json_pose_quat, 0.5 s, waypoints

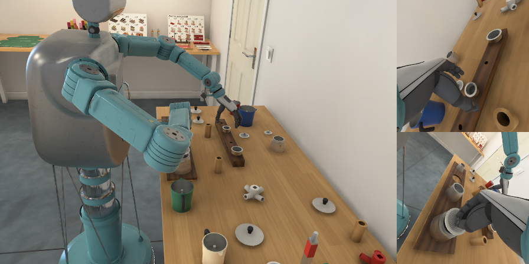R 350 -53 919, 0 -1 -100, 30 96 -1, 3, tips 15 35 124, 21 55 125, 4 51 125. L 599 206 885, 0 0 -100, -84 54 0, 84, tips 15 3 125, 21 -96 125, 4 -96 126. Base. Camera 242 -1055 1532, 15 87 -48, 99 -14 5
{"right": {"position": [0.350, -0.053, 0.919], "rotation": [0.000, 0.150, 0.989, -0.004], "gripper": 0.003, "thumb": [0.015, 0.035, 0.124], "index": [0.021, 0.055, 0.125], "middle": [0.004, 0.051, 0.125]}, "left": {"position": [0.599, 0.206, 0.885], "rotation": [0.001, 0.482, -0.876, 0.000], "gripper": 0.084, "thumb": [0.015, 0.003, 0.125], "index": [0.021, -0.096, 0.125], "middle": [0.004, -0.096, 0.126]}, "base": [0.000, 0.000, 0.000]}

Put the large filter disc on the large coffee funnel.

{"right": {"position": [0.349, -0.053, 0.907], "gripper": 0.000, "thumb": [0.015, 0.044, 0.121], "index": [0.020, 0.048, 0.122], "middle": [0.004, 0.048, 0.124]}, "left": {"index": [0.021, -0.097, 0.125]}}
